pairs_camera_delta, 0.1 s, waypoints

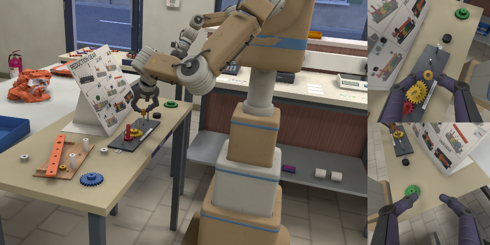R -75 -237 1718, -46 87 -16, -77 -30 57, 44, tips 0 -30 146, 0 30 147. L -155 -50 1360, -18 54 82, 97 -3 23, 12, tips 0 14 146, 0 -15 146. Base. Camera 594, 7 -92 -39

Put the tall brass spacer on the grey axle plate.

R: position x=+0 y=+0 z=+0 grip=-1 thumb thumb_x=+0 thumb_y=+0 thumb_z=+0 index index_x=+0 index_y=+0 index_z=+1 | L: position x=-4 y=-13 z=+33 rotation rx=-0.3 ry=+0.0 rz=+0.0 grip=-11 thumb thumb_x=+0 thumb_y=-21 thumb_z=-10 index index_x=+0 index_y=+31 index_z=-17 | base forward=+0 left=-1 turn_left=+0.0
